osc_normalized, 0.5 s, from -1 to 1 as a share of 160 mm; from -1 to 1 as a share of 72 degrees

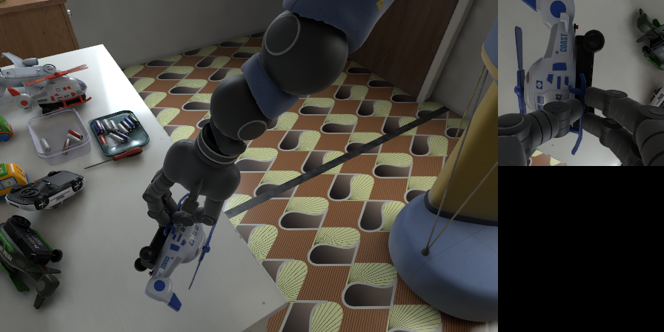R 654 -920 898, 1 -44 -90, -3 -90 44, 0, tips 0 -9 176, 15 11 178, -15 11 178. Camera 981 -728 1378, -69 -14 -71, -22 98 2

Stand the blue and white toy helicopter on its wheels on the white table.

[0.016, 0.030, -0.260, -0.045, 0.045, 0.124, 1.00, 0.000, 0.000, 0.000, 0.000, 0.000, 0.000, 0.000, 0.000, 0.000]
